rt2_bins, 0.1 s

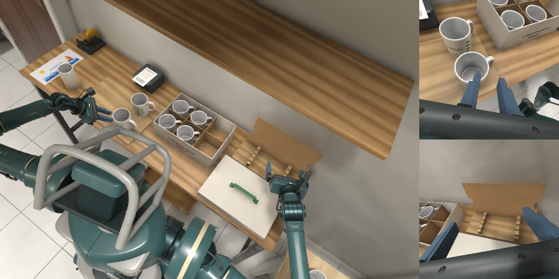R 455 -376 298, 85 22 -47, 25 -97 0, 110. L 390 368 165, 50 -47 -72, -68 -73 0, 28. Base. Camera -58 -225 1149, 49 14 -86, 45 -89 11

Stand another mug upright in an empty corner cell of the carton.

0 128 128 128 128 128 128 0 129 128 125 128 128 124 188 128 128 128
